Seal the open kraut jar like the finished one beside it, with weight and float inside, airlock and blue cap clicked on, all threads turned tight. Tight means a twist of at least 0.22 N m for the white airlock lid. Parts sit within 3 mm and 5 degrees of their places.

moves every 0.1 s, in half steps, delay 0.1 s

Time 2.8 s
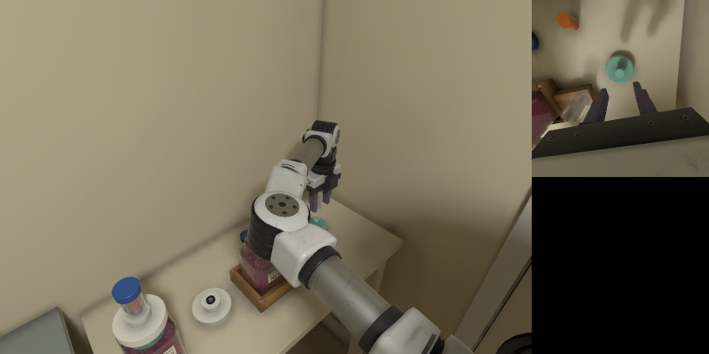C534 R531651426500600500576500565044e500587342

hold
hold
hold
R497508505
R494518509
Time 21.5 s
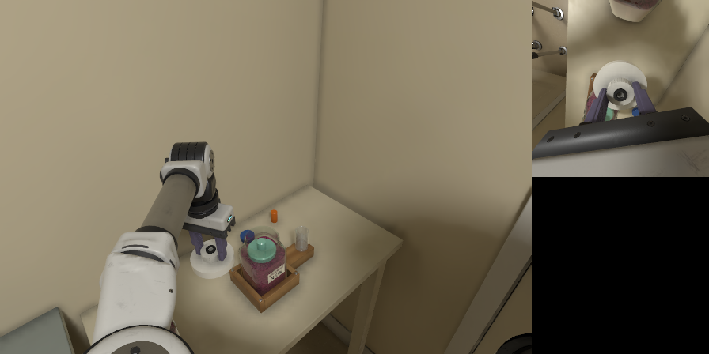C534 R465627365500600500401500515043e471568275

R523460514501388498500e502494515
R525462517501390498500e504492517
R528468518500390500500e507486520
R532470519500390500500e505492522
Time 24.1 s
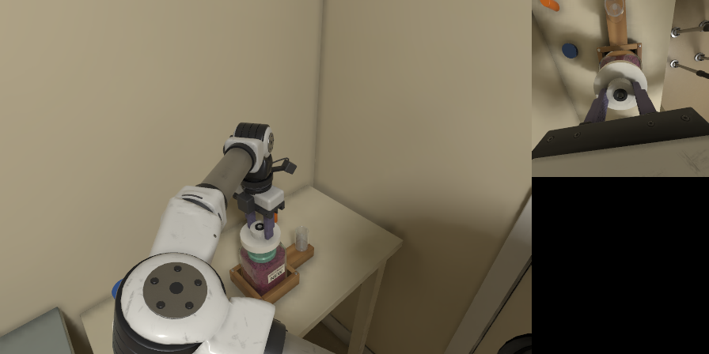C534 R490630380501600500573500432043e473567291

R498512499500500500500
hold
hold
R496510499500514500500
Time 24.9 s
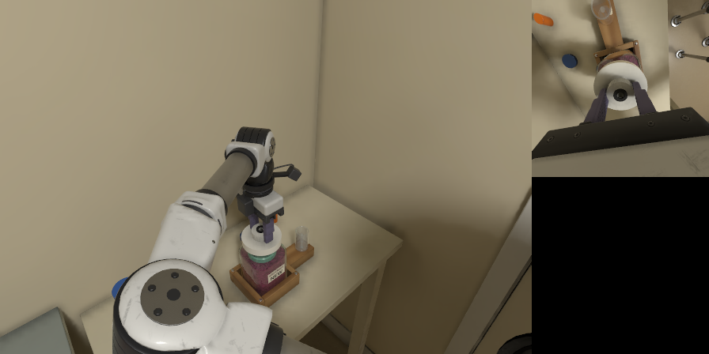C534 R490631380500600500548500412043e472570291

R496504499499598502500
R496502499501598502500
R496502499501598502500
R496502501501598502500
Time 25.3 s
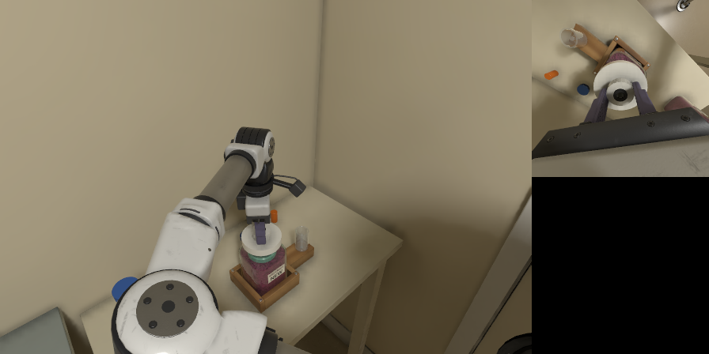C534 R490631380501600500482500402043e471574292

R496502501501598502500
R496502501501598502500
R496502501501598502500
R496502501501598502500
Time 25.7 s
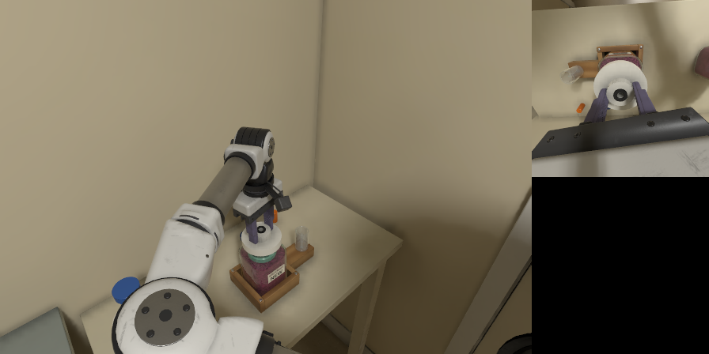C534 R490631380501600499418500443043e470578292

R496502501503598503500
R496502501503598503500
R496502501501598502500
R496502501501598502500
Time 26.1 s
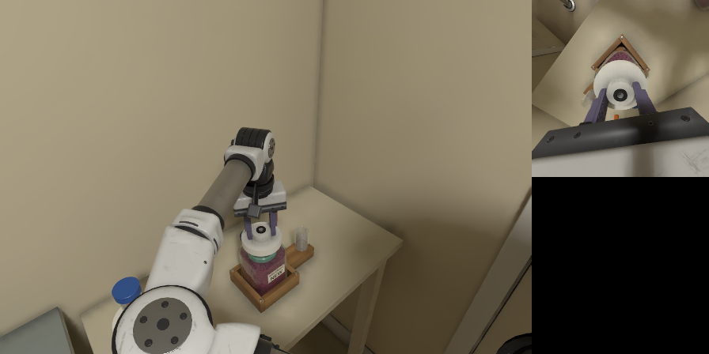C534 R490631380501600500400501500043e470581292

R496504501501598502500
R496502501501598502500
R496502499501596502500
R496502499501596502500
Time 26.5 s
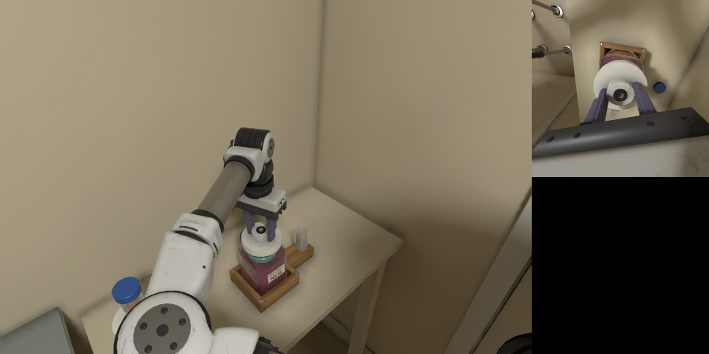C534 R490631380501600500423501563043e469584293

R498502499501598502500
R498502499503598503500
R498502499503598503500
R498502499503598503500
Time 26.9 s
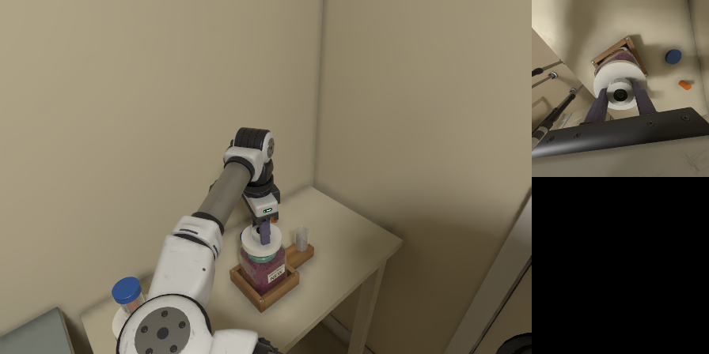C534 R490631380501600499480501598043e469586294

R498502499501598502500
R498502499502598501500
R498502499502598501500
R498502499502598501500
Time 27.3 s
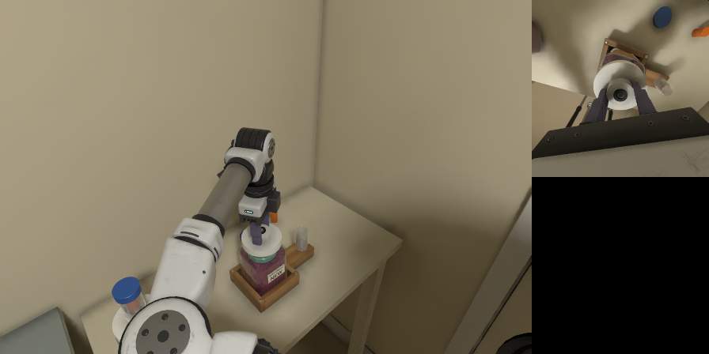C534 R490632380500600499547501588043e469588294

R498502499502598501500
R498502499502598501500
R498502499502598501500
R496502499502576501500
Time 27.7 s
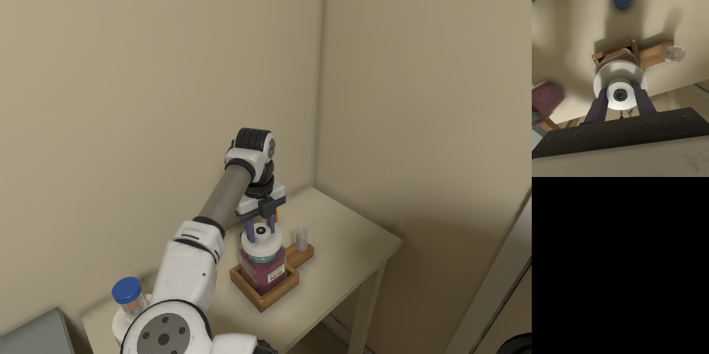C534 R490632380500600499592500538043e469589295

R496500499502538501500
hold
hold
R500500500500500500515
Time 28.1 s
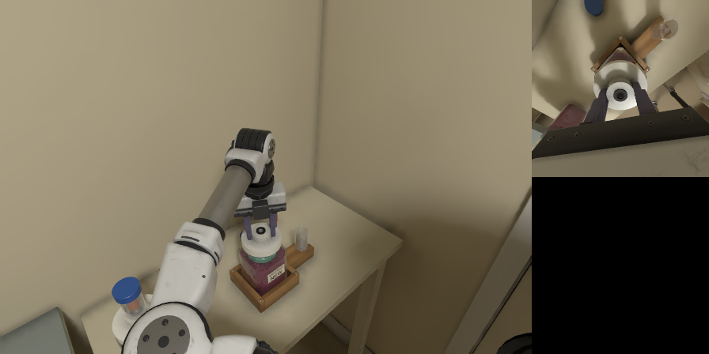C534 R490632380500600500599500514043e469590294

hold
hold
hold
hold
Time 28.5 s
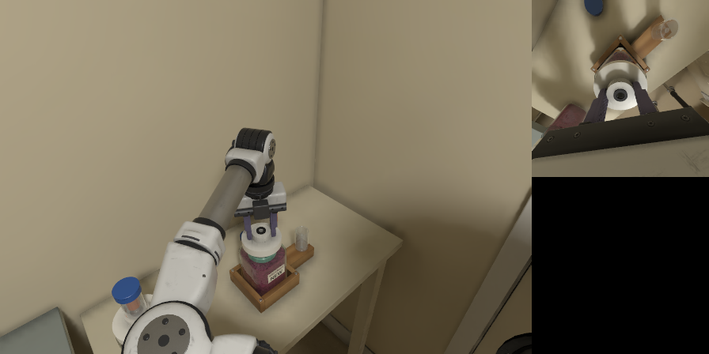C534 R490632380500600499599500514058e469590294

hold
R500500500500490500500
R498500499502452501500e501466488
R498500499502414499500
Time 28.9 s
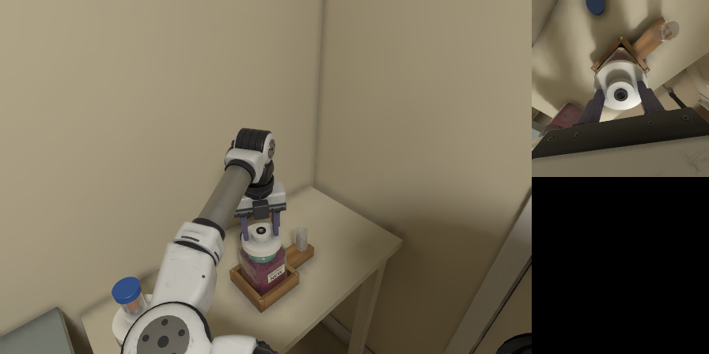C534 R490632380500600500596500527058e469588294

R498498499501392498500
R500500500499388498500
R498500499500388500500
R500500500500390500500
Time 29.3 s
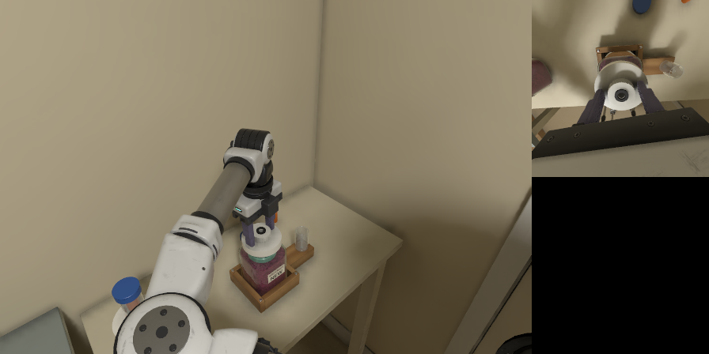C534 R490632380500600500550500587058e469583293

R500500500501390498500
R500500500501388498500
R500500500501388498500
R500498500501388498500
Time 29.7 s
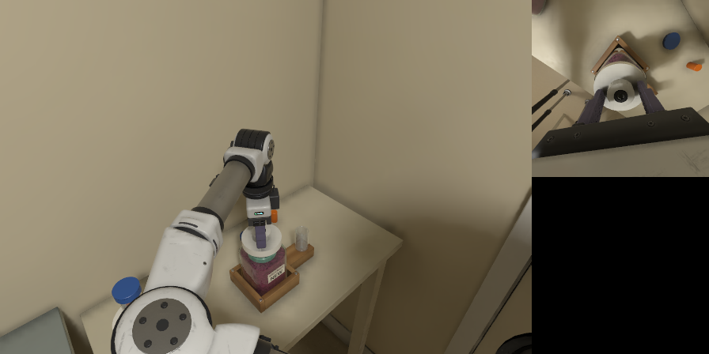C534 R490632380500600500473500596058e470579292

R500498500500388500500
R500500500498388499500e502492501
R502500501501390498500
R499500502501400498460
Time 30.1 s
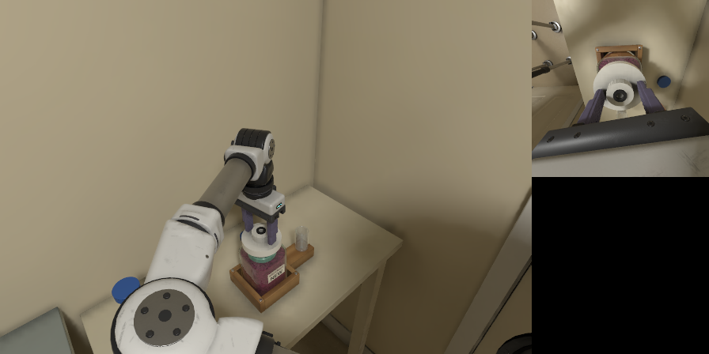C534 R490632380500600500412500548058e470576292

R500500500500438500460
R500500500500476500460
hold
hold
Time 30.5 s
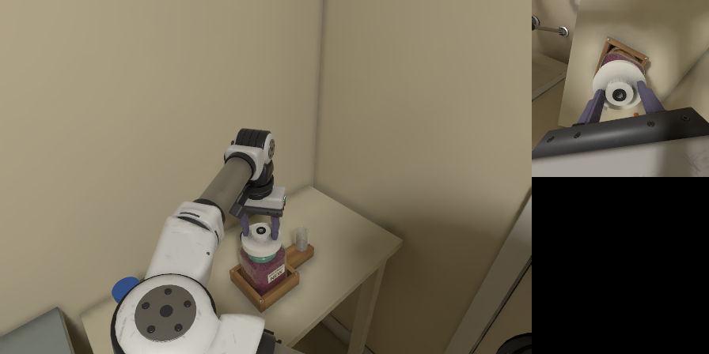C534 R490632380500600500402500522046e471574291

R500500500500500500460
R498500499500500500490
R498500499500500500490
R498500501500500500490
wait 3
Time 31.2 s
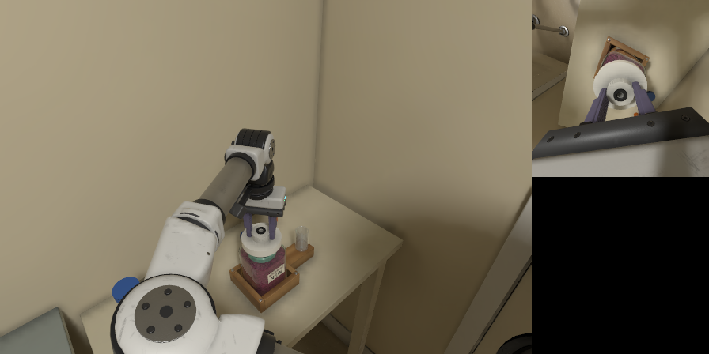C534 R490632380500600500402500522042e471574292

hold
R496500499500506500500
R496502499500528500500
R498504501500552500500
R498506501500574500500
R498506501499590502500
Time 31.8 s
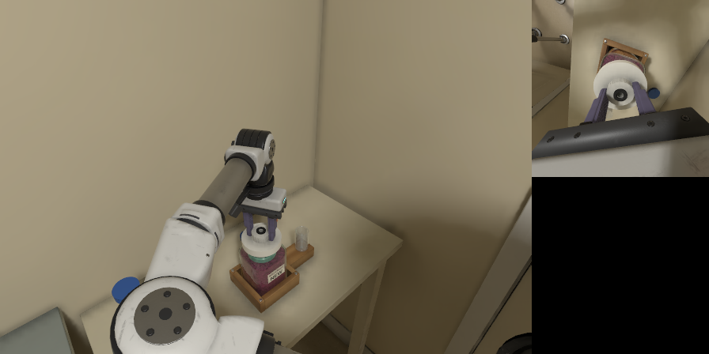C534 R490632380500600500411500545042e470576292

R496504501499598502500
R496504499499598502500
R496504499501598502500
R498504499501598502500
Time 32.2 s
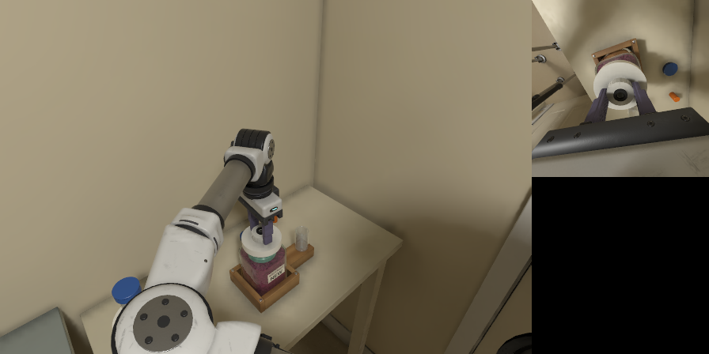C534 R490632380501600500458500591042e470580292

R498504499501600502500
R498504499501600502500
R498504499502598501500
R496504499502598501500
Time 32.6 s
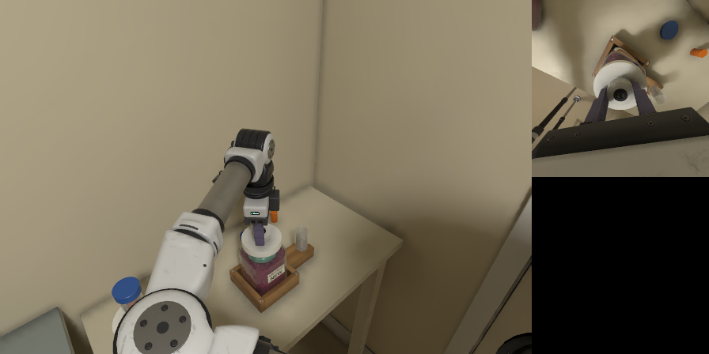C534 R490632380500600500534500594042e469583293

R496504499502588501500
R498504499502574501500
R498502499502556501500
R498504499502542501500
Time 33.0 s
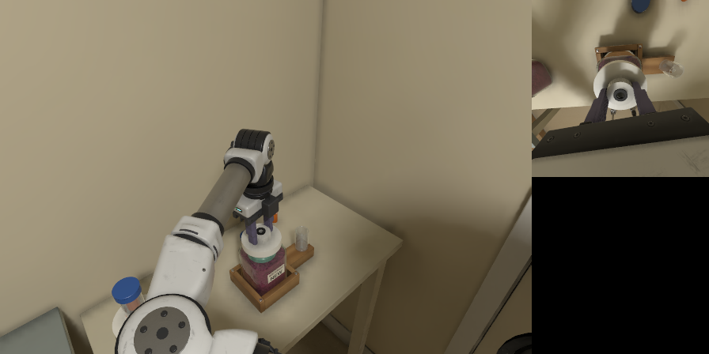C534 R490632380500600500574500567042e469585293

R498504499502532501500
R498504501502524501500
R498504501502516501500
hold
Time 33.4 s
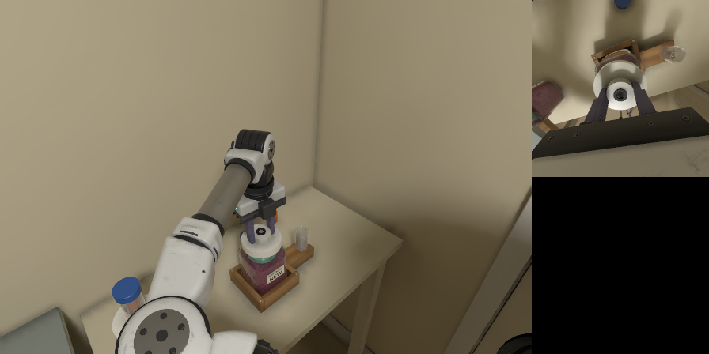C534 R490632380500600500585500552042e469585293

hold
R500500500500500500500
hold
hold
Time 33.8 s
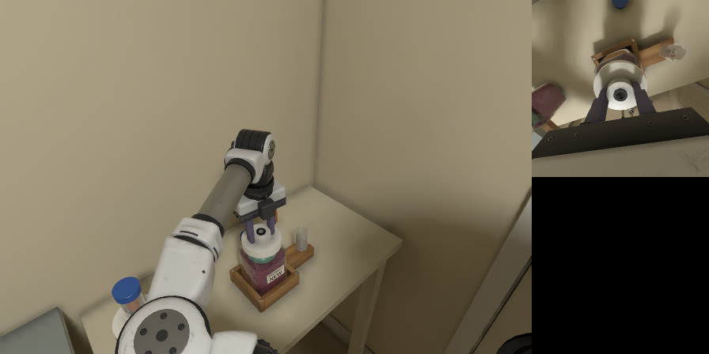C534 R490632380500600500586500551042e469585293

hold
R500500500500500500518
hold
hold
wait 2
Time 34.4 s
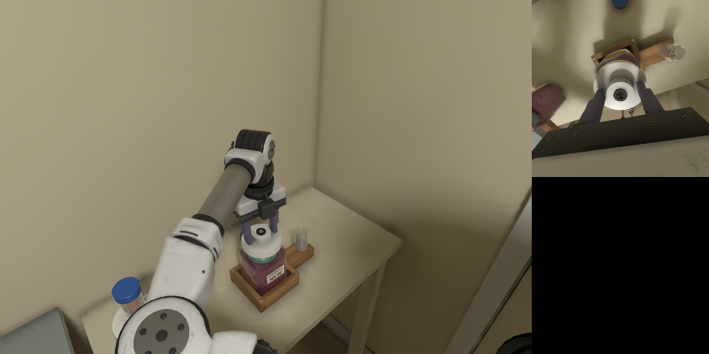C534 R490632380500600500586500551060e469585293

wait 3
R498488499500502500500
R499474502502502501500
R506456508502500501500
R521446516500498500497
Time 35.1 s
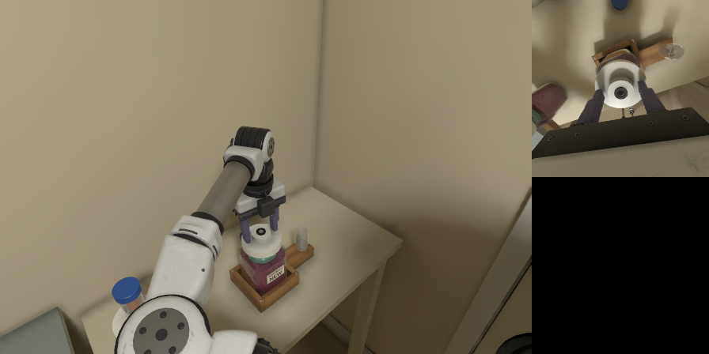C534 R490627380500600501586500551060e469583294

R547454535500494500500
R570472555500490500500
R584504567500490500500
R584534567500488500500
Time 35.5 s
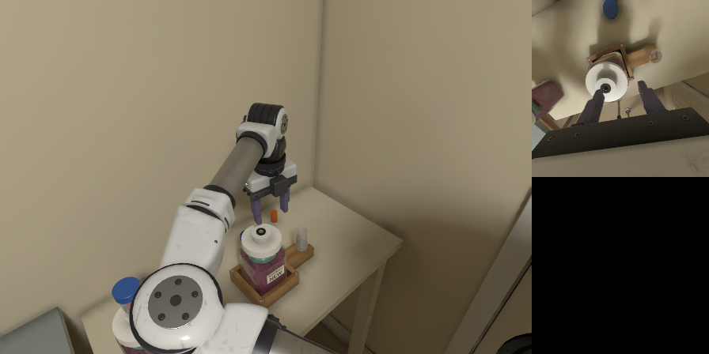C534 R501621388500600500584500555058e474578306

R572560558502488501500
R554574545502488501500
R534576529501492498500
R520568518501494498500
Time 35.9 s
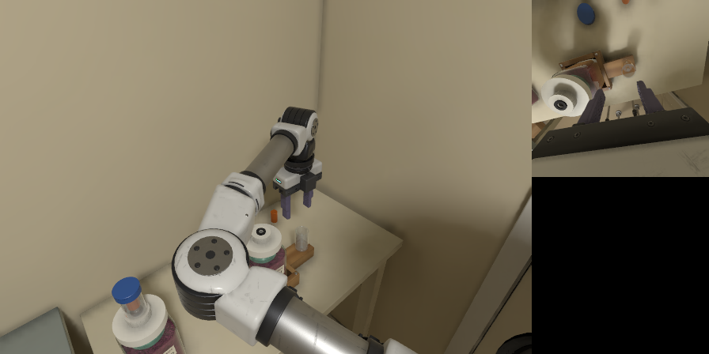C534 R514633399499600500579500561057e479584317

R508554508
R504538501
R500520500
R500508500500498500500
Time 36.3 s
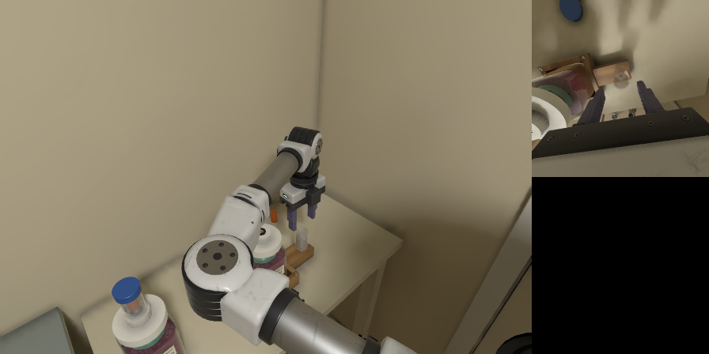C534 R516644401500600500578500563057e479588318

R500502500
hold
hold
R499512502
R499526504
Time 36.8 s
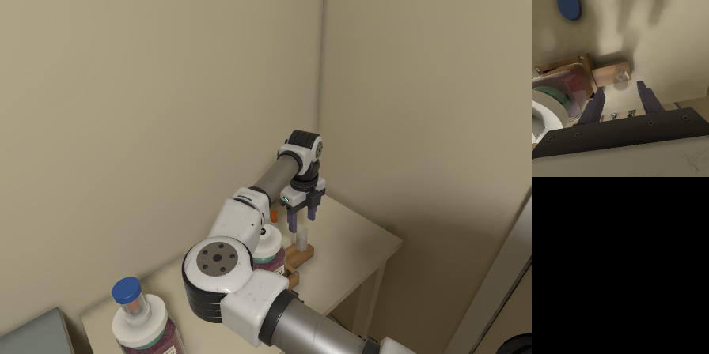C534 R516644401500600500577500564057e479589319

R499542504
R499550502
R500546500
R500532500
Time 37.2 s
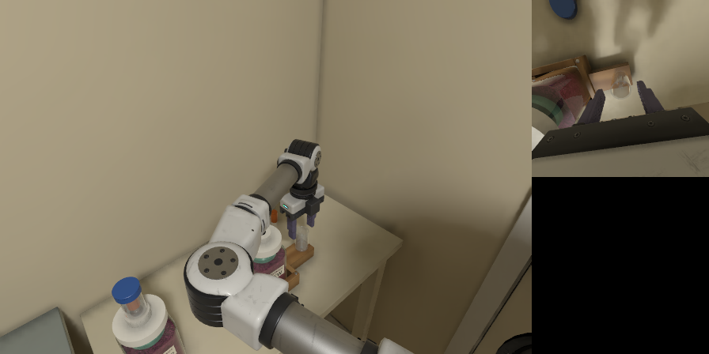C534 R516653401500600500577500563057e479593319

R500518500
R500510500
hold
hold
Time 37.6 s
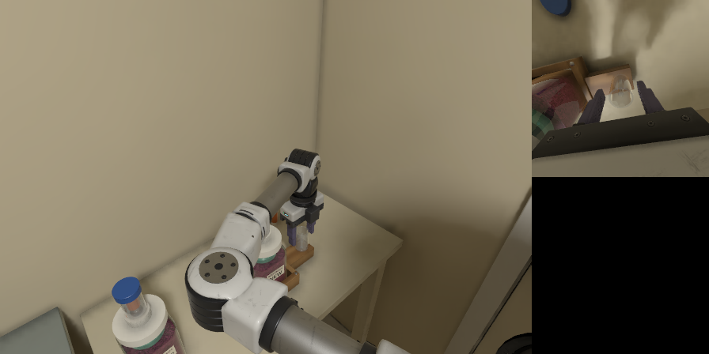C534 R516657401500600500577500563057e479594319

R500498500500500500460
R500498500500500500460
R500500500500500500460
hold
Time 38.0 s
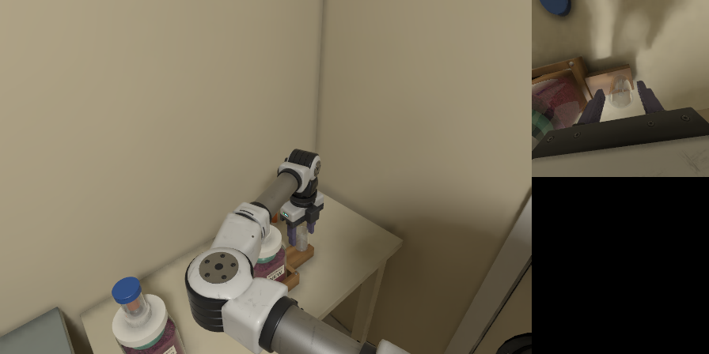C534 R516656401500600500577500563052e479594319

R500500500500500500460
R500500500500500500463
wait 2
R500484500
R500466500
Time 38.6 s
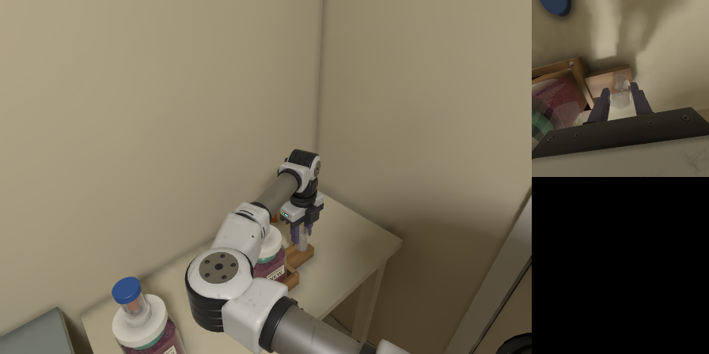C534 R516656401500600500577500563036e479594319

R501444498
R501428498
R497404495
R490386491
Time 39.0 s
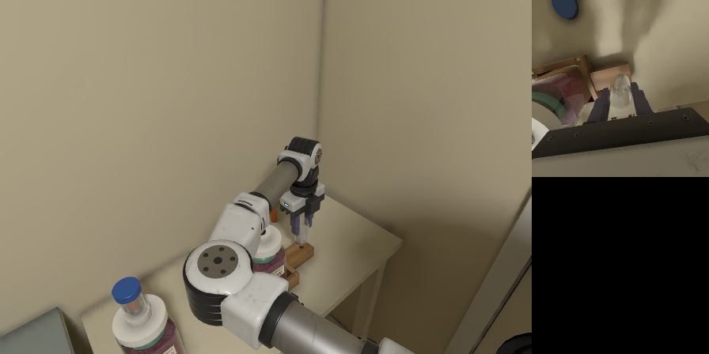C534 R516644401500600500577500564036e479586318

R480378482
R472380474
R458388462
R444398452
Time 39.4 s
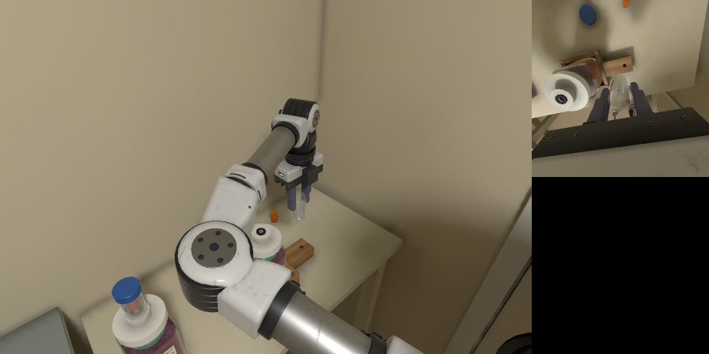C534 R511619397500600501577500564036e479575313

R430420443
R425444437
R430480443498500501500
R444508454e481502446
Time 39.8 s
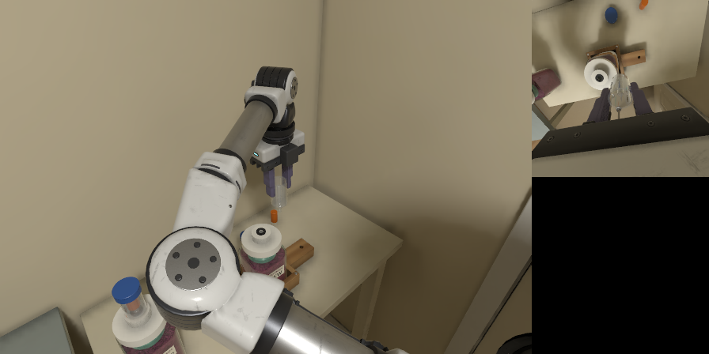C534 R497604385500600501577499564036e475570300

R464526472e490494460
R481528485e494494474
R493520494e497498487
hold
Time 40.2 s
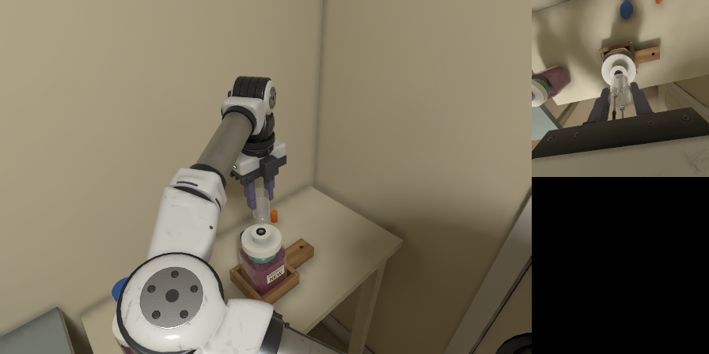C534 R490609380500600500577501564036e473570294

R499504502
hold
R500500500
hold
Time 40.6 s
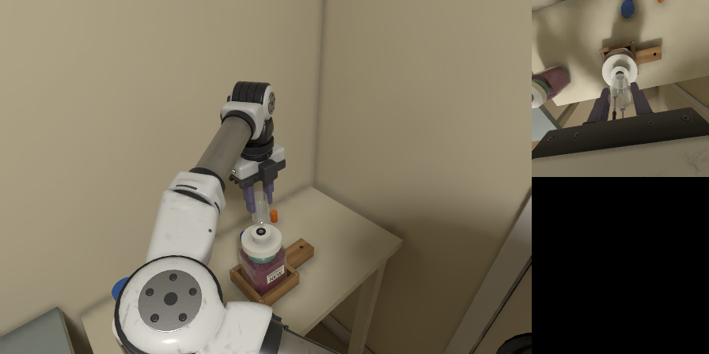C534 R490610380500600500577501564036e473570294

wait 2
R500502500
R498506499
R498510499
R498512499502500499500
R500512500
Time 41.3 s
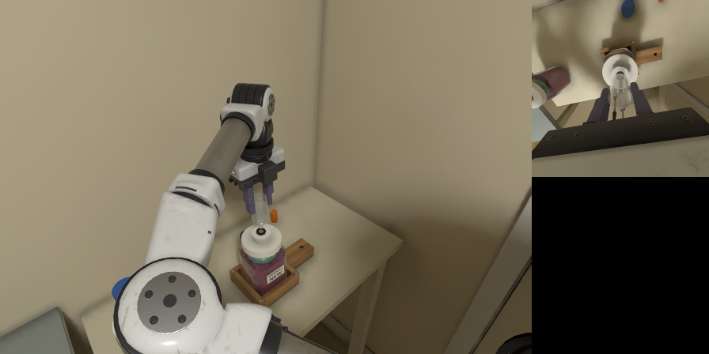C534 R490611380500600500577500564036e472571293

R500512500
R500512500
R500512500
R500512500
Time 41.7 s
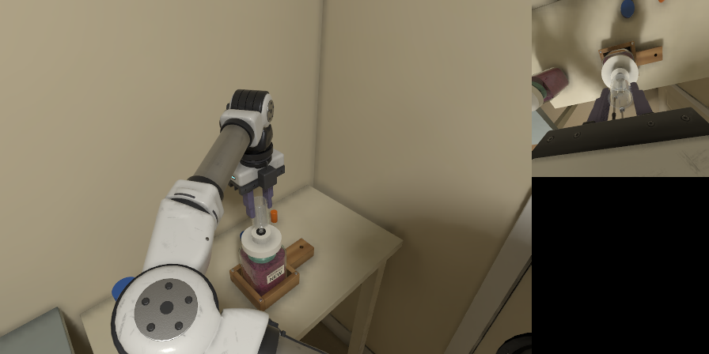C534 R490613380500600501577500564036e472572293

R500514500
R500512500
R500512500
R500512500
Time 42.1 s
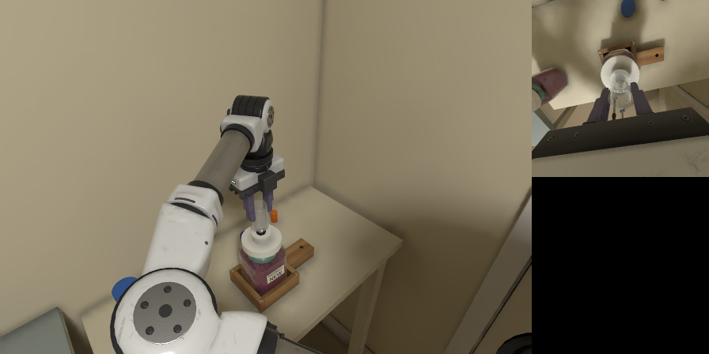C534 R490616380500600501577500564036e471573292

R500512500
R500512500
R500512500
R500512500
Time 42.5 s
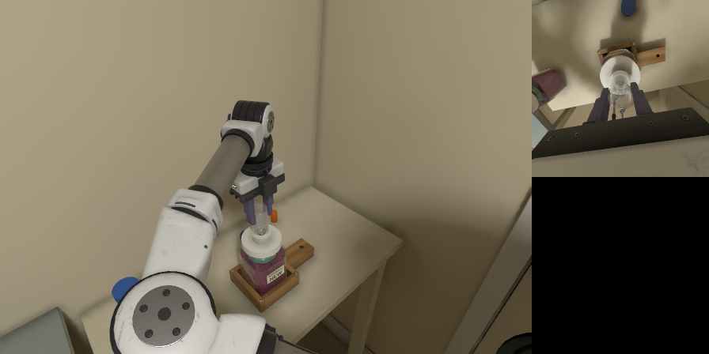C534 R490618380500600501577499564036e471575292

R500512500
R500516500
R500520500498500499500
R500526500
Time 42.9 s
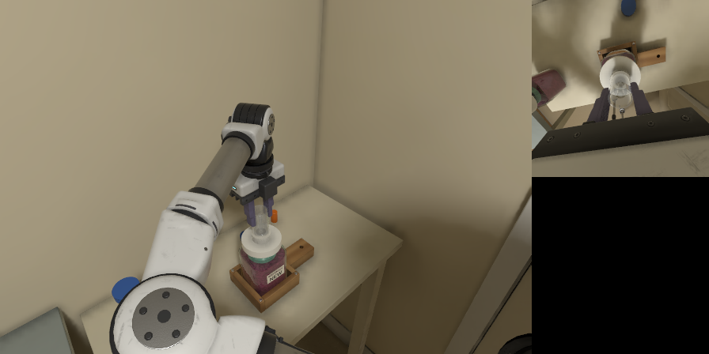C534 R490619380500600501577499564036e471575292

R500528500
R500502500
hold
R500502500
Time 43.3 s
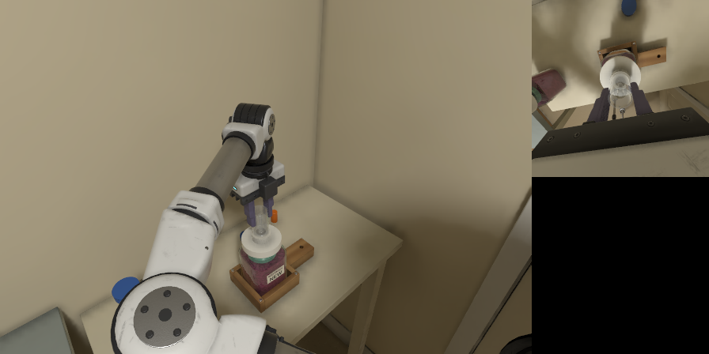C534 R490619380500600500577500564036e471574293

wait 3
R500498500
R500496500
hold
hold
